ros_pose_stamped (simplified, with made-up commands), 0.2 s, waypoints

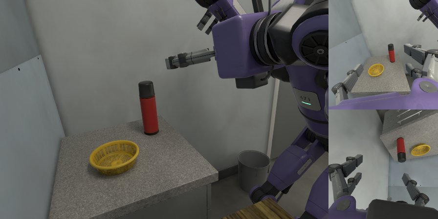R 248 -438 1270, 54 -33 -78, 60 80 7, 118. L 583 104 1231, 10 -97 -20, -99 -11 3, 117. Camera 798 485 1295, -31 -88 -37, -93 36 -9
right_pose: {position: {x: 0.2485, y: -0.4377, z: 1.2699}, orientation: {x: 0.310, y: 0.890, z: -0.072, w: 0.326}}
right_gripper: {position: 0.1179}
left_pose: {position: {x: 0.5833, y: 0.1039, z: 1.2309}, orientation: {x: 0.584, y: -0.511, z: 0.462, w: 0.430}}
left_gripper: {position: 0.1173}

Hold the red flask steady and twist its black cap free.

right_pose: {position: {x: 0.3012, y: -0.4530, z: 1.2399}, orientation: {x: 0.610, y: 0.728, z: -0.002, w: 0.311}}
left_pose: {position: {x: 0.5884, y: 0.0232, z: 1.1636}, orientation: {x: 0.628, y: -0.570, z: 0.392, w: 0.357}}
left_gripper: {position: 0.1180}
